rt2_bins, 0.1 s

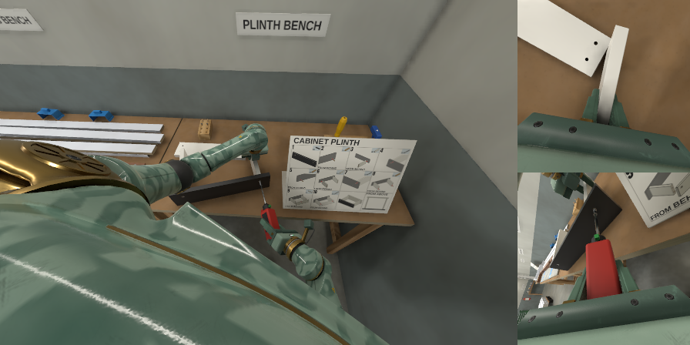R 293 130 55, 32 85 -43, 55 -53 -64, 42. L 517 357 58, 26 28 -93, 73 -69 -1, 18. Base. Head 33 54. Camera 92 40 670, 49 32 -81, 55 -83 0

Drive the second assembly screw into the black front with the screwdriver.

0 128 128 128 128 128 128 182 128 128 128 128 128 128 255 128 128 128 128 128
